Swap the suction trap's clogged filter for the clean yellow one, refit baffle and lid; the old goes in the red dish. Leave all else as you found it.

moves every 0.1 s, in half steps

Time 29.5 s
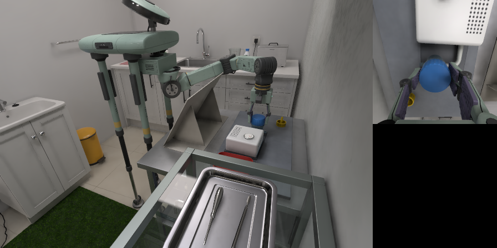C529 R576611450500600500408500538058e558564538

R500500500500392500500
R500500500500392500500
R500500500500394500500
R498500500500392500500e496488501
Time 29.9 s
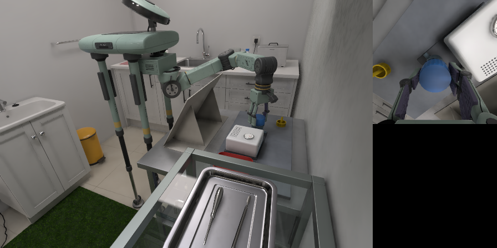C529 R576610450500600500409500459058e556558538

R498500500500390500500e500498500
R498500500500392500500
R498500498500392500500e500500498
R498500498500392500500e502506498
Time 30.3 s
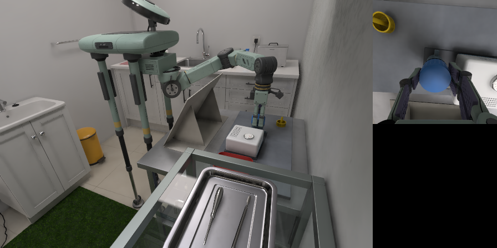C529 R576610450500600500460500409058e556557538

R498498498500392500500e500498498
R498498498500392500500e502504498
R498498498500392500500
R498498498500394500500e501500496
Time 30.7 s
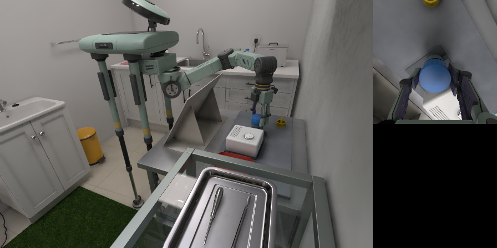C529 R576610451500600500540500408058e556557538

R497498496500390500500e504506497
R499498496500394500500
R499498496500400500512
R499500496500438500500
